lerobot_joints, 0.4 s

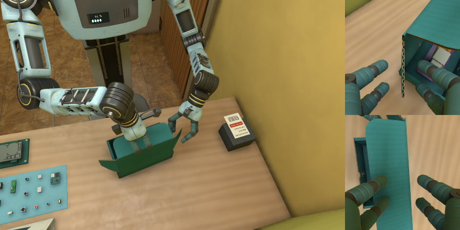R joints 49 13 -42 93 48 -105 53, 511 -33 252, 12 22 -97, 99 -5 11, 39, tips 19 -27 131, 19 28 131, -19 27 131, -19 -28 131. L joints 11 23 -16 109 48 -76 59, 504 116 169, 37 -54 -76, -82 -57 -1, 39, tips 19 28 131, 19 -27 131, -19 -27 131, -19 28 131. Torso joints 757. Base. Camera 791 -126 915, -43 29 -86, 40 91 11
{"right_j1.pos": 48.9, "right_j2.pos": 12.9, "right_j3.pos": -41.9, "right_j4.pos": 93.0, "right_j5.pos": 47.7, "right_j6.pos": -105.2, "right_j7.pos": 53.0, "right_grip.pos": 35, "right_thumb_x.pos": 18.6, "right_thumb_y.pos": -27.4, "right_thumb_z.pos": 130.8, "right_index_x.pos": 18.6, "right_index_y.pos": 27.9, "right_index_z.pos": 131.2, "right_middle_x.pos": -18.6, "right_middle_y.pos": 27.3, "right_middle_z.pos": 130.7, "right_ring_x.pos": -18.6, "right_ring_y.pos": -27.8, "right_ring_z.pos": 131.0, "left_j1.pos": 11.0, "left_j2.pos": 23.2, "left_j3.pos": -16.0, "left_j4.pos": 108.7, "left_j5.pos": 47.9, "left_j6.pos": -76.0, "left_j7.pos": 58.9, "left_grip.pos": 35, "left_thumb_x.pos": 18.7, "left_thumb_y.pos": 27.8, "left_thumb_z.pos": 131.1, "left_index_x.pos": 18.6, "left_index_y.pos": -27.5, "left_index_z.pos": 131.1, "left_middle_x.pos": -18.6, "left_middle_y.pos": -27.5, "left_middle_z.pos": 131.5, "left_ring_x.pos": -18.6, "left_ring_y.pos": 27.7, "left_ring_z.pos": 131.3, "t1.pos": 757.3, "forward.pos": 0.0, "left.pos": 0.0, "turn_left.pos": 0.0}

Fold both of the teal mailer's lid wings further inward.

{"right_j1.pos": 43.6, "right_j2.pos": 21.4, "right_j3.pos": -37.2, "right_j4.pos": 101.9, "right_j5.pos": 48.5, "right_j6.pos": -103.7, "right_j7.pos": 52.4, "right_grip.pos": 35, "right_thumb_x.pos": 18.6, "right_thumb_y.pos": -27.7, "right_thumb_z.pos": 130.9, "right_index_x.pos": 18.6, "right_index_y.pos": 27.8, "right_index_z.pos": 130.7, "right_middle_x.pos": -18.6, "right_middle_y.pos": 27.7, "right_middle_z.pos": 130.8, "right_ring_x.pos": -18.6, "right_ring_y.pos": -27.5, "right_ring_z.pos": 130.4, "left_j1.pos": 12.6, "left_j2.pos": 24.2, "left_j3.pos": -16.0, "left_j4.pos": 107.3, "left_j5.pos": 51.0, "left_j6.pos": -77.1, "left_j7.pos": 54.8, "left_grip.pos": 35, "left_thumb_x.pos": 18.7, "left_thumb_y.pos": 27.9, "left_thumb_z.pos": 131.1, "left_index_x.pos": 18.6, "left_index_y.pos": -28.4, "left_index_z.pos": 131.2, "left_middle_x.pos": -18.6, "left_middle_y.pos": -27.5, "left_middle_z.pos": 131.4, "left_ring_x.pos": -18.6, "left_ring_y.pos": 28.5, "left_ring_z.pos": 131.2, "t1.pos": 757.3, "forward.pos": 0.1, "left.pos": 0.1, "turn_left.pos": 0.0}
